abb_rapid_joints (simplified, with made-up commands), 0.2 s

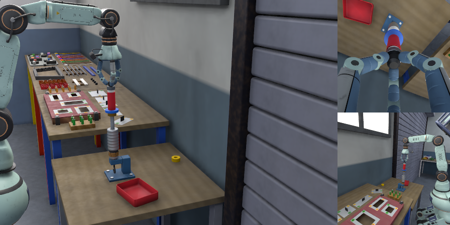R joints 13 -2 87 2 84 -88, 397 -81 423, -1 0 -100, 26 97 0, 20, tips 0 -17 147, 15 9 147, -16 9 147. Torso joints 166. Base. Camera -319 -1431 753, 57 77 -29, 80 -60 0
MoveAbsJ [12.7,-1.8,87.3,2.4,84.0,-87.8], v10, fine, tool0;
g_MoveTo 19.5;
Set_thumb [0.0,-17.3,147.1];
Set_index [15.5,8.9,146.8];
Set_middle [-15.7,9.0,146.9];
Set_torso [166.0];
Set_base [0.0,0.0,0.0];

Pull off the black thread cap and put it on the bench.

g_MoveTo 1.9;
Set_thumb [0.0,-3.3,138.1];
Set_index [-2.5,-2.1,134.8];
Set_middle [2.3,-1.0,134.9];
Set_base [-0.1,0.0,0.0];
